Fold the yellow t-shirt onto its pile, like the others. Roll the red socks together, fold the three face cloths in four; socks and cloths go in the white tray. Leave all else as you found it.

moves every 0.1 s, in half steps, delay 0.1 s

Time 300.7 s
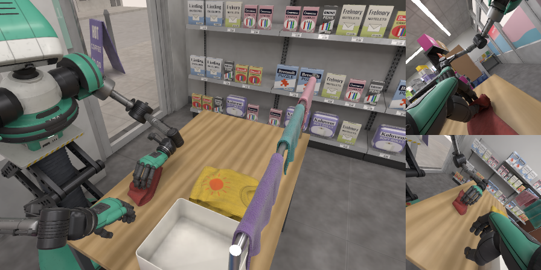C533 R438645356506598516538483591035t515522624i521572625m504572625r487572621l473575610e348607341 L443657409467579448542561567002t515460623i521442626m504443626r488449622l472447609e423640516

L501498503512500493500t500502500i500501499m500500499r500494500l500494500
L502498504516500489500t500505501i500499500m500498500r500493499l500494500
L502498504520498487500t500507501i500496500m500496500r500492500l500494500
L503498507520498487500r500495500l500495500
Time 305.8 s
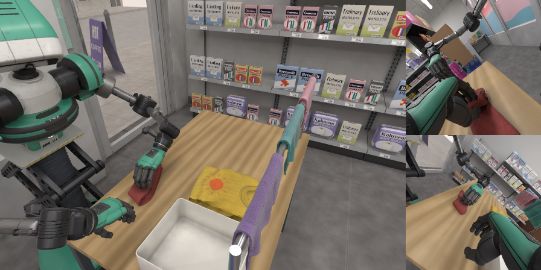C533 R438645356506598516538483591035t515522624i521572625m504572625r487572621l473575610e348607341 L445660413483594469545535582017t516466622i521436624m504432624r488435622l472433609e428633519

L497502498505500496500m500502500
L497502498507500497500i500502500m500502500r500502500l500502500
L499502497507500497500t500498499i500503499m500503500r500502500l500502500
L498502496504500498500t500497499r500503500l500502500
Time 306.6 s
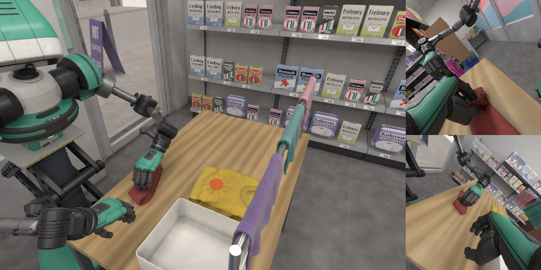C533 R438645356506598516538483591035t515522624i521572625m504572625r487572621l473575610e348607341 L444660412486596475546528584007t516461622i521440624m504437624r488440622l472438609e429632517

hold
Li499502500r500502500
Lt500498499m500502500l500501500
Li500503500r500502500l500502500
Lt500497499
hold
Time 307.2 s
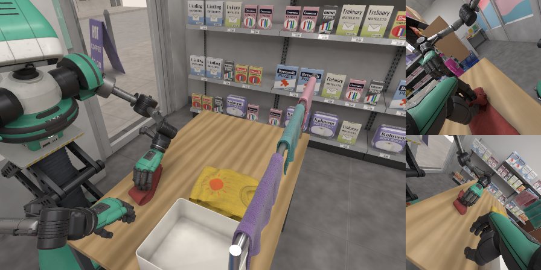C533 R438645356506598516538483591035t515522624i521572625m504572625r487572621l473575610e348607341 L444661412486596476546527584004t516460622i521442624m504440624r488443622l472441609e429632517

Li500503499m500501500r500501500
Lm500502500l500501500
hold
Lt500496499r500501500
hold
hold
Li499504499r500501500l500501500
hold
hold
Li500504499m500502500
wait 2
Lt500495499r500501500
Li500504499
Ll501501500
Lt500495498i500505498m501502499r500501500
Lt500494498l500502500
L498496499
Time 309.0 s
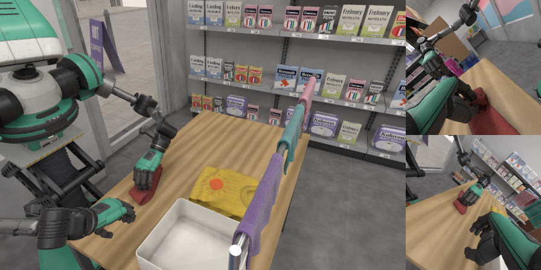C533 R438645356506598516538483591035t515522624i521572625m504572625r487572621l473575610e348607341 L444661412486596476546527584002t516459622i521443625m504442625r488446622l473444609e429632517

L498492499498502499500
L497488498497502501500
L496482495496504502500e506492499
L493480493496504502500
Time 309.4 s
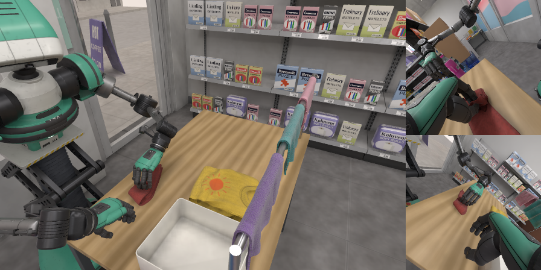C533 R438645356506598516538483591035t515522624i521572625m504572625r487572621l473575610e348607341 L444659412486596475547529583001t516459622i521443625m504442625r488447622l472445609e430632517

L494480491496504502500
L489484491496504502500
L489486488496506502500
L486488484496508502500
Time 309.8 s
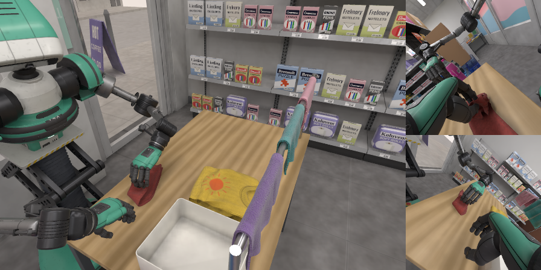C533 R438645356506598516538483591035t515522624i521572625m504572625r487572621l473575610e348607341 L442655410484595473549531581001t516459622i521443625m504442625r488447622l472445609e431631516

L482488479496510502500
L481488478496512502500
L477490476496512502500
L479492477496512502500
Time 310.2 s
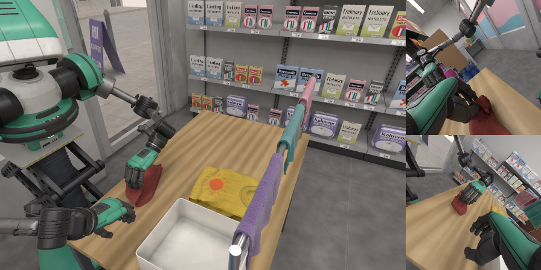C533 R438645356506598516538483591035t515522624i521572625m504572625r487572621l473575610e348607341 L438653406480594472555534576001t516459622i521443625m504443625r488447622l472445609e431631511

L481494478496510502500
L485492483498508503500
L489494488499506502500
L494496494499504502500
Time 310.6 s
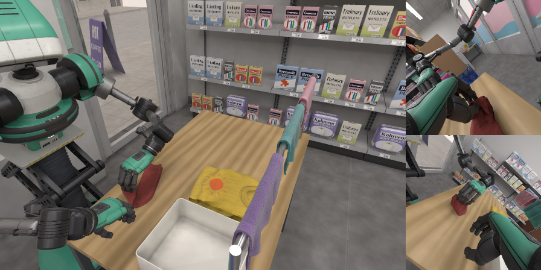C533 R438645356506598516538483591035t515522624i521572625m504572625r487572621l473575610e348607341 L435652401476593472559537572001t516459622i521443625m504443624r488447622l472445609e431632506

hold
L500500500
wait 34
L497500498
L494502494500502500500
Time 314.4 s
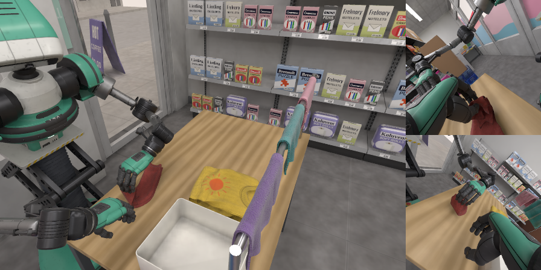C533 R438645356506598516538483591035t515522624i521572625m504572625r487572621l473575610e348607341 L434652401476593472560537571001t516459622i521443625m504443624r488447622l472445609e431632505

L490504489497506501500
L488506485497506501500
L485508483499506502500
L486508484499506502500
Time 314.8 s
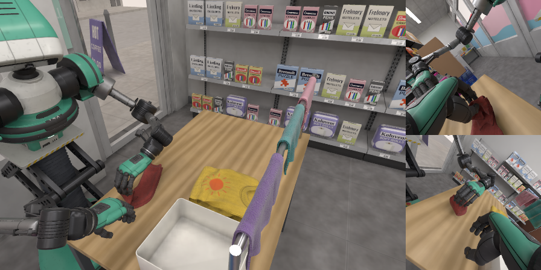C533 R438645356506598516538483591035t515522624i521572625m504572625r487572621l473575610e348607341 L432653398474592471562538569001t516459622i521443625m505443624r488447622l472445609e431633503

L490508486496506502500
L494508491496504502500
L497510498495502504500
L501508503493500507500
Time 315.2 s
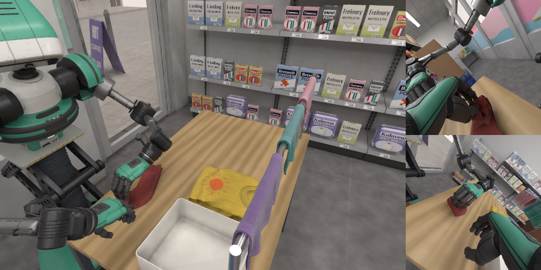C533 R438645356506598516538483591035t515522624i521572625m504572625r487572621l473575610e348607341 L430655396472591471563541566001t516459622i521443625m504443624r488447622l472445609e430633499

L506508506489498510500
L507508507487498513500
L508510510486496515500
L508508510484496514500
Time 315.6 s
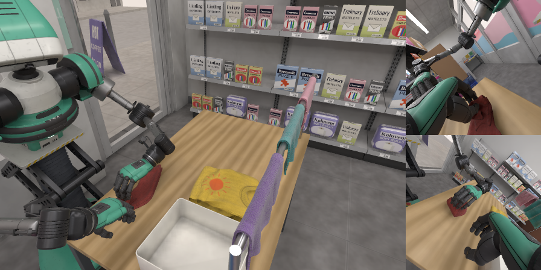C533 R438645356507598516538483591035t515522624i521572625m504572625r487572621l473575610e348607341 L431656397465586464559550563001t516459622i521443625m504443624r488447622l472445609e428636501

L511508509484496514500
L509506508487498513500
L506504506491498511500
L502502504493500507500
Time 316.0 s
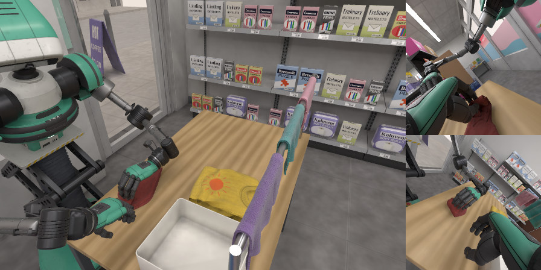C533 R438645356506598516538483591035t515522624i521572625m504572625r487572621l473575610e348607341 L433658398459579454553562558001t516459622i521443625m504443624r488447622l472445609e424640502

L501502503
hold
hold
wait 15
L500498500502500497500
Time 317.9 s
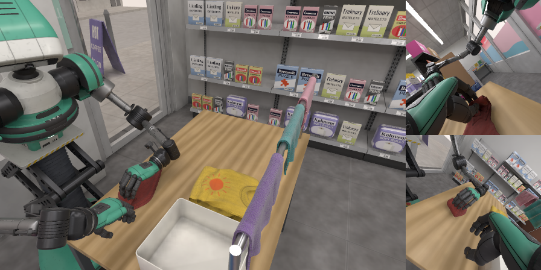C533 R438645356506598516538483591035t515522624i521572625m504572625r487572621l473575610e348607341 L433658399457577453551564557001t516459622i521443625m504443624r488447622l472445609e423641502

L502498501503500495500
L503498502508500491500t500498500i500504500r500499500l500498500
L502498504512500489500t500505501i500499500m500498500r500494500l500494500
L504496505516502486500t499509502i500496501m500496501r500492500l500492500
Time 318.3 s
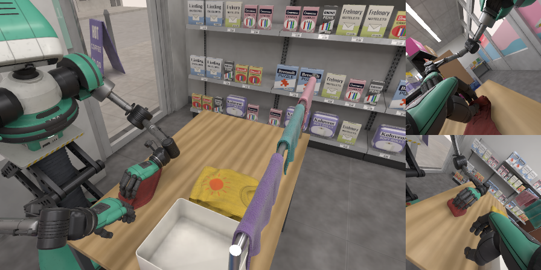C533 R438645356506598516538483591035t515522624i521572625m504572625r487572621l473575610e348607341 L433658399460580456554560559002t516459623i521443625m505443624r488446622l472445609e424640503

L504498505516502486500i500496500l500493500e521478504
L506498506516502486500t500509501i500494500m500495501r500493500l500493500
L506498506514502485500t500503500i500498500m500498500r500497500l500497500
L506498506514502485500t500504500i500496500m500496500r500496500l500495500
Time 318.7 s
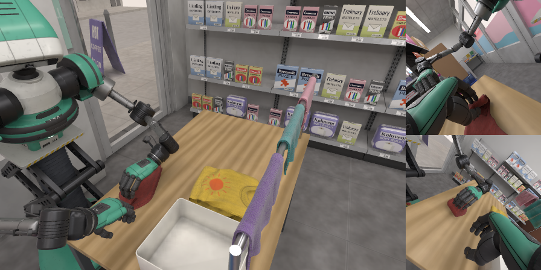C533 R438645356506598516538483591035t515522624i521572625m504572625r487572621l473575610e348608341 L435658400468588465560547565017t515469624i521438625m504437626r488437622l472435609e428636503

L506498506513502487500i500498500m500498500l500498500
L507500507512502489500t500504500i500496500m500496500r500496500l500496500
L511500509512500489500t500502500i500498500r500498500
L508502510513500487500t500504500i500497500m500496500r500497500l500496500
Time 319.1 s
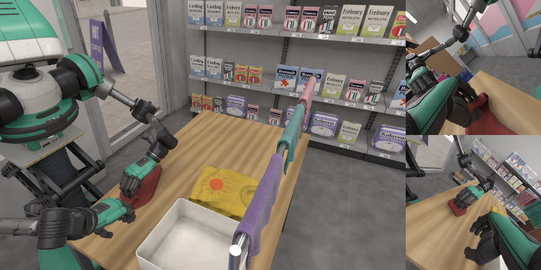C533 R438645356507598516538483591035t515522624i521572625m504572625r487572621l473575610e348607341 L436658402475593474564536568023t515472624i521434625m504434625r488433622l472432609e431633503

L506502509513502487500t500502500m500498500
L504500505512502489500t500504500i500497500m500497500r500497500l500497500
L503498502512502489500
L500494500513502487500t500503500i500497500m500498500r500497500l500498500
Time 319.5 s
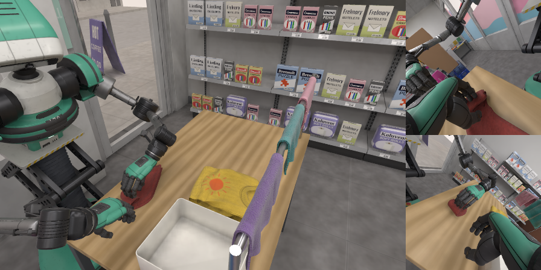C533 R438645356506598516538483591035t515522624i521572625m504572625r487572621l473575610e348607341 L438659404483597483567524570030t515476624i521431625m504430625r488430622l472428609e433630503

L498486496514502485500t500502500m500498500l500498500
L494480494517502485500t500502500i500498500r500498500
L494472494515502484500t500502500i500498500m500498500r500498500l501498500
L494470494514500485500
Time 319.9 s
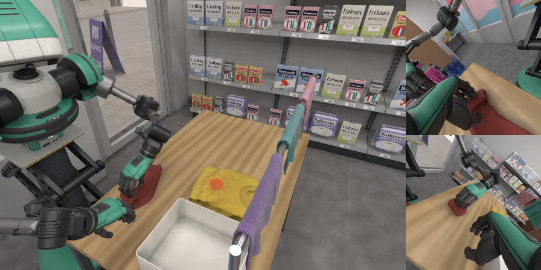C533 R438645356506598516538483591035t515522624i521572625m504572625r487572621l473575610e348607341 L438656403493600493570509571035t515478624i521428625m504428625r488428622l472426609e435626500

L494470494513500487500t500502500i500498500m500498500r500498500l500498500
L493476496511502490500l500498500
L495482497507502493500
L498490499
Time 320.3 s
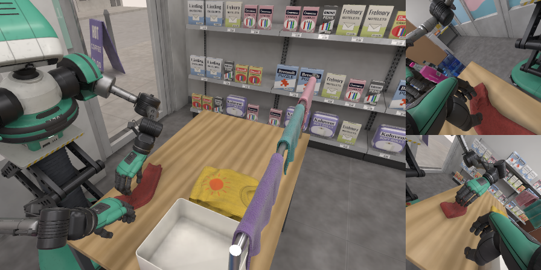C533 R438645356506598516538483591035t515522624i521572625m504572625r487572621l473575610e348607341 L437651403502600502571498571039t514480624i521426625m504426626r488426622l473424609e437622496

hold
hold
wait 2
L495500497
L491500492501504498500t501501500i500499500m500499500r500499500
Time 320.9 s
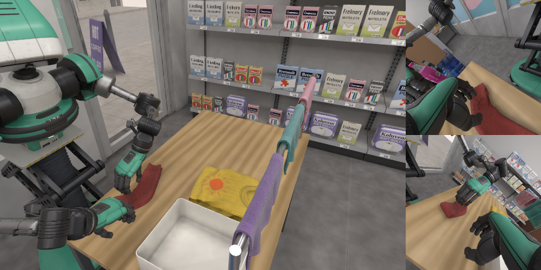C533 R438645356506598516538483591035t515522624i521572625m504572625r487572621l473575610e348607341 L437650403503600503571496571039t514480624i521426625m504426626r488425622l473423609e438621495

L485502486502506497500
L481502481503508495500l500499500
L475504477505510496500
L472502473505512496500t500501500
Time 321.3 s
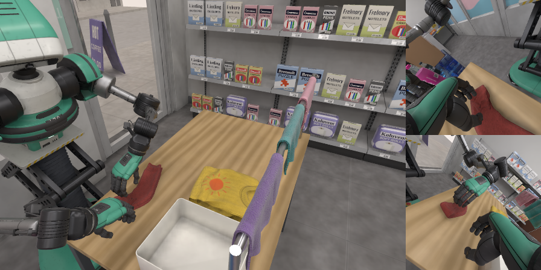C533 R438645356506598516538483591035t515522624i521572625m504572625r487572621l473575610e348607341 L435650400504600504573494568040t515481624i521425625m504425626r488425622l473423609e437620492

L471504472506512494500
L471504472504512493500
L471506474504510493500
L475506479503510495500t500501500i500499500m500499500r500499500l500499500e496488473
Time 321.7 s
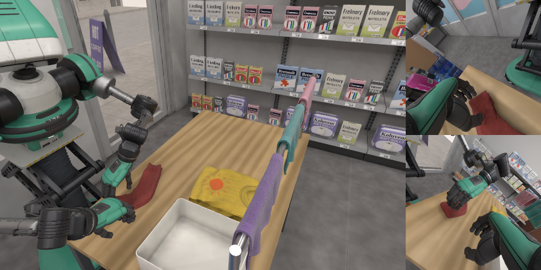C533 R438645356506598516538483591035t515522624i521572625m504572625r487572621l473575610e348607341 L429651395509599507578489561041t515481624i521425625m504425626r488425622l473422609e436619484

L482506484503508495500
L489506488
L492510495502502497500
L498510499
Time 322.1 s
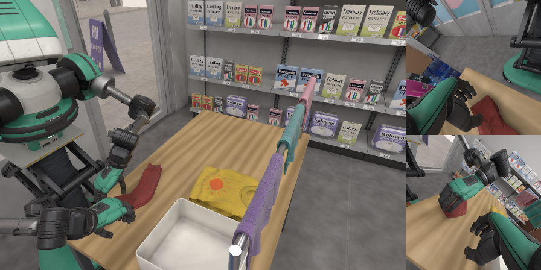C533 R438645356507598516538483591035t515522624i521572625m504572625r487572621l473575610e348607341 L425653391512599509581485557043t515482624i521424625m504424626r488424622l473422609e435617479

L500514500501500498500
L500516500501500498500
L499520502
L499520502501500498500
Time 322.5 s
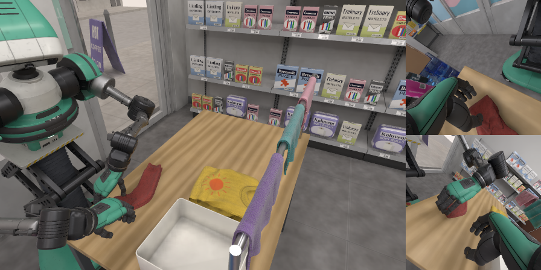C533 R438645356506598516538483591035t515522624i521572625m504572625r487572621l473575610e348607341 L425656391514599510581483556043t515482624i521424625m504424626r488424622l473422609e434618478

L499522502
L498520499499500497500
L498518499
L500514500501500498500
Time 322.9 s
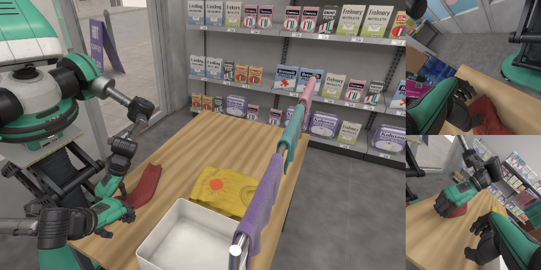C533 R438645356506598516538483591035t515522624i521572625m504572625r487572621l473575610e348607341 L425660391515598511581482556043t515482624i521424625m504424626r488424622l473422609e434620479

L500510500
L500506500
hold
L499502502
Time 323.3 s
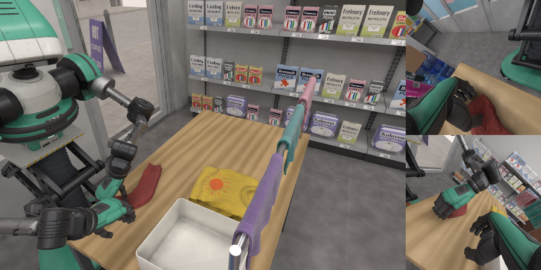C533 R438645356506598516538483591035t515522624i521572625m504572625r487572621l473575610e348607341 L425662391516598511580481556043t515482624i521424625m504424626r488424622l473422609e433620478

hold
Li499500500
hold
L500502500
L500504500i500499500
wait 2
Lm499499500
L502504501t500498500i500500501m500501500r500504500l500505500
L503502502501500498500t500494500i500502500m500502500r500506500l500506500
L503502502502500497500t501490499i500504500m500503500
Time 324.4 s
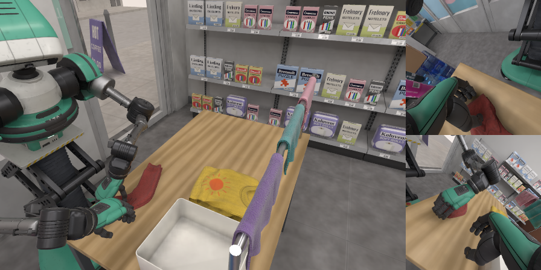C533 R438645356507598516538483591035t515522624i521572625m504572625r487572621l473575610e348607341 L425663391515598511581481556041t515482624i521425625m504425625r488426622l473424609e433621478

L505504503503500495500t501489498i500506499m500504499r500504500l500504500
L505502503503500495500i500505499r500503500l500503500
L505502503503500495500t500493499i500505499m500504499r500504500l500504500
L503500502503500495500i500504500
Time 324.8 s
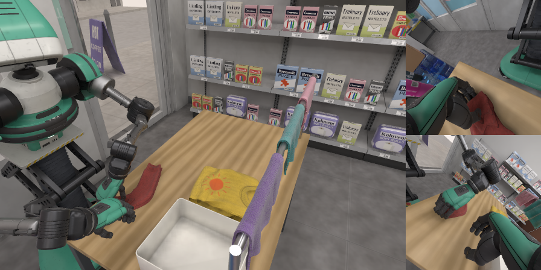C533 R438645356506598516538483591035t515522624i521572625m504572625r487572621l473575610e348607341 L426663391518598513580478556026t516471622i521431624m504429624r488431622l472429609e433620478

L502500501503500495500t500496500m500503500r500503500l500503500
L502500501503500495500t500496499i500503500m500503500r500503500l500503500
L503500502503500495500i500503499m500503500r500503500l500503500
L503500502503500495500t500496499i500503499m500503500r500503500l500503500
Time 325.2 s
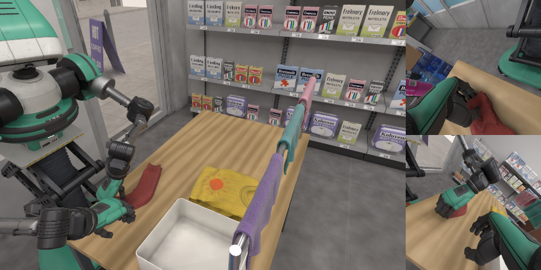C533 R438645356507598516538483591035t515522624i521572625m504572625r487572621l473575610e348607341 L427663392521597515579474555017t516466622i521435624m504433624r488435622l472433609e434619478

L503500502503500495500i500503500
L501500503504500493500m500502500
L501500503504500493500t500498500i500502500m500502500r500502500l500502500
L502500501504500493500t500498500i500502500m500502500
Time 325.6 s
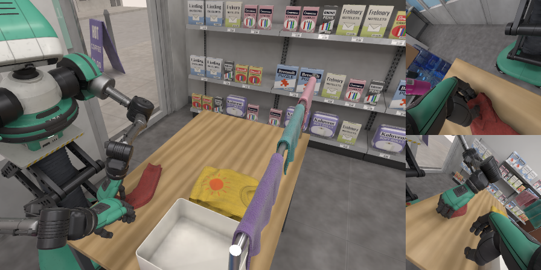C533 R438645356506598516538483591035t515522624i521572625m504572625r487572621l473575610e348607341 L427663392525595517578470555012t516464622i521438624m504436624r488437622l472436609e434618477

L503500502505500492500t500497500i500502500m500502500r500502500l500502500
L503500502504500493500i500502500m500502500r500502500l500502500
Lt500497500i500502500m500502500r500502500l500502500
Li500503500m500502500r500502500l500502500
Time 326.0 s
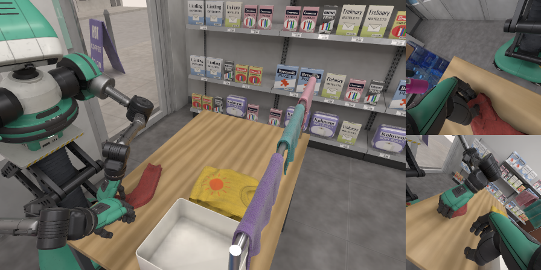C533 R438645356507598516538483591035t515522624i521572625m504572625r487572621l473575610e348607341 L428663393529593520577464554008t516462622i521440624m504438624r488440622l472438609e434617476

Lt500497499m500502500r500502500l500502500
Lt500496499i500503499m500503500r500502500l500502500
Li500503499r500502500l500502500
Lt500496499i500503499
Li500504499m500502499r500502500l500501500
Lt500495498l500501500
hold
Lt500495499m500502500
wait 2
Lt500494498i500504499m500502499r500501500l500501500
L500498500
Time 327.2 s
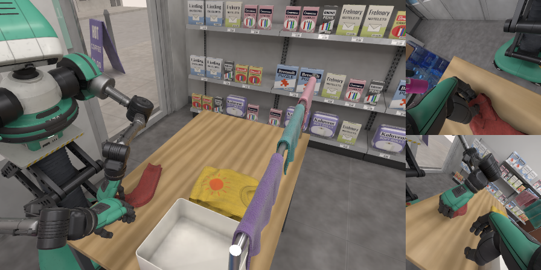C533 R438645356506598516538483591035t515522624i521572625m504572625r487572621l473575610e348607341 L428663393529593520577464554005t516461623i521441624m504441625r488444622l472442609e434617476

L500496500499500502500m500503499
L501492503496498507500i499505499
L504486505492498512500
L506480506487496516500r500501500l500501500
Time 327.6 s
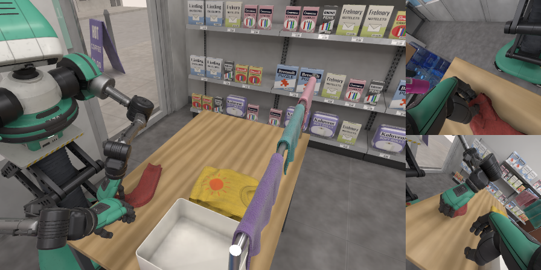C533 R438645356507598516538483591035t515522624i521572625m504572625r487572621l473575610e348607341 L428662393526595519577468555004t516461623i521442625m504442625r488445622l472443609e434617476

L506478506485496519500t500494498
L507478507484496521500
L508478505483496522500
L509478508483494522500
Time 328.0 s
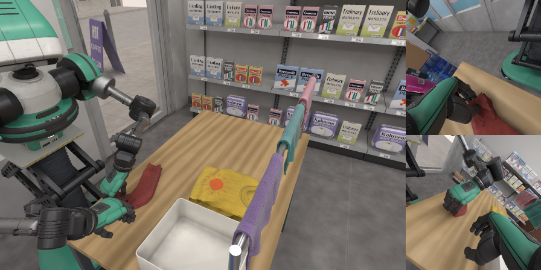C533 R438645356507598516538483591035t515522624i521572625m504572625r487572621l473575610e348607341 L429658394513599509579484559004t516461623i520442625m504442625r488446622l472444609e435620481

L508480510483494522500
L510482511483492522500
L511482512482492524500
L515484514479492525500i500505498
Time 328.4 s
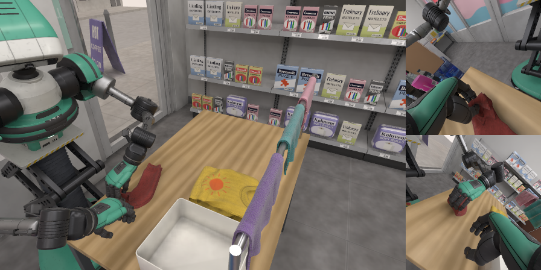C533 R438645356507598516538483591035t515522624i521572625m504572625r487572621l473575610e348607341 L430654395497600497577504564004t516461623i520442625m504442625r488446622l472444609e435623488

L515484514477490525500
L514486516478490526500
L514488516479490525500e492522538
L514492516478492524500e489522536
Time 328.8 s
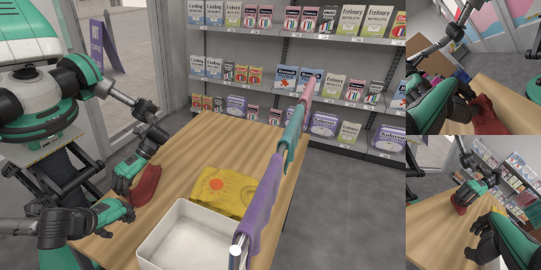C533 R438645356507598516538483591035t515522624i521572625m504572625r487572621l473575610e348607341 L432651397480596481570528566004t516461623i521442625m504442625r488446622l472444609e433628495

L514496516476490523500
L514496516475490524500t500494498
L512498518475490524500
L515500517476490523500
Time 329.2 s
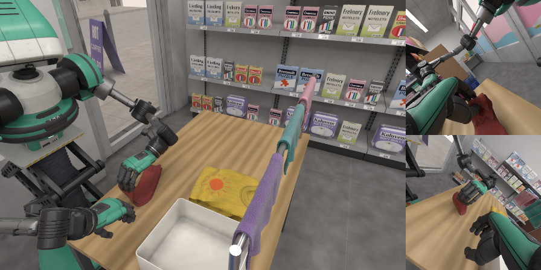C533 R438645356507598516538483591035t515522624i521572625m504572625r487572621l473575610e348607341 L435649400467587464559549564004t516461623i521442625m504442625r488446622l472444609e430633502

L514500516477488521500
L512500515479490518500
L508500510484494514500
L506500506490496508500
